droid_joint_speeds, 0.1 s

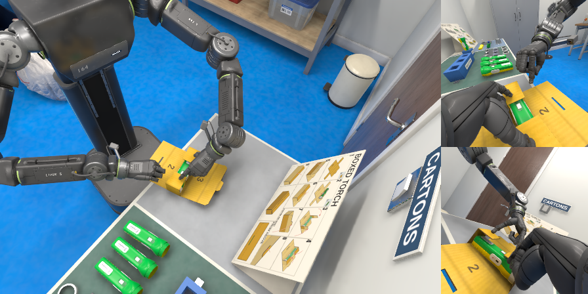R joints 30 51 -64 114 20 -12 42, 462 -48 68, 27 53 -81, 63 54 56, 0, tips 18 37 68, 15 38 104, 5 37 63, -8 33 56, -18 33 50. L joints 71 25 -90 67 121 -63 -34, 504 33 65, -50 -9 -86, -31 95 8, 57, tips 14 7 103, 13 -90 103, 5 -37 62, -8 -34 56, -18 -33 50. Torso joints 730. Base. Camera 865 -252 917, -34 41 -84, 69 72 8

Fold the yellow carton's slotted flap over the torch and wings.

[-1.01, -0.10, 0.69, 0.37, -0.91, -0.07, -0.23, 1.00, 0.000, 0.000, 0.000, 0.009, -0.011, -0.006, 0.000, 0.000, 0.000, 0.000, 0.000, 0.000, 0.000, 0.000, 0.000, 0.00, 0.00, 0.00, 0.00, 0.00, 0.00, 0.00, 0.29, 0.000, 0.000, 0.000, 0.000, 0.000, 0.000, 0.000, 0.000, 0.000, 0.000, 0.000, 0.000, 0.000, 0.000, 0.000, 0.000, 0.000, 0.000, 0.00]
